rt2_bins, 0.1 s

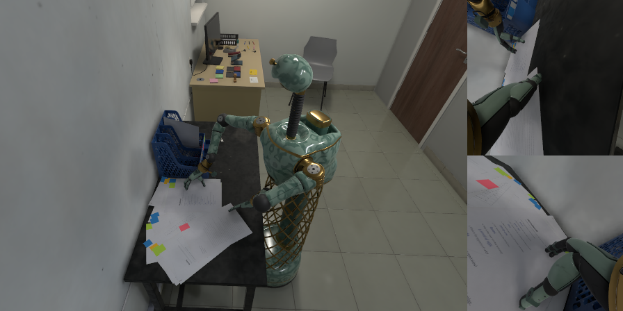R 407 -294 14, 5 8 -100, 98 -21 3, 81, tips 13 -11 103, 18 89 104, 2 90 106. L 249 3 -1, 15 27 -95, -61 78 12, 26, tips 46 -87 62, 22 -122 80, 3 -129 85. Camera 696 653 1102, -37 -66 -66, -88 47 2

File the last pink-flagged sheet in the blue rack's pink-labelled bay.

0 128 128 135 128 128 128 1 128 128 128 128 128 128 128 128 128 128 127 128 128 128 128 182 128 128 128 128 128 128 128 128 128
